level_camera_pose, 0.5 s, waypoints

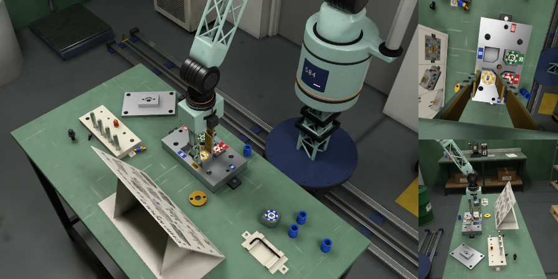R -35 1108 925, 0 100 0, 74 0 68, 45. Base. Camera 1198, -1 75 66, 100 1 0
R491777481500600500574500568045 B500500500

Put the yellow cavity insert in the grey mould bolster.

R491780481500600500574500568036
